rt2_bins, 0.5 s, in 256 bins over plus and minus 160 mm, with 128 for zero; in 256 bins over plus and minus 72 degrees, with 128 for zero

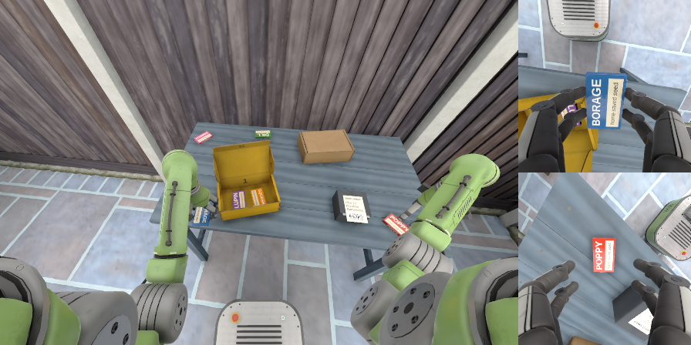R 429 -562 897, 0 1 -100, -59 81 1, 84, tips 18 -50 146, 18 50 146, -18 50 147, -18 -50 147. L 426 198 920, 0 0 -100, 0 100 0, 51, tips 18 34 147, 18 -33 146, -18 -33 146, -18 33 147. Base. Head 0 52. Camera 108 -3 1557, 61 0 -79, 0 -100 0

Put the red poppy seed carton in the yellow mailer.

0 128 124 128 128 128 129 85 128 128 128 128 128 128 128 128 128 128 128 128 128 128 128 128 128 128 183 128 128 128 128 128 128 128 128 128 128 128 128 128 128 128 128 128
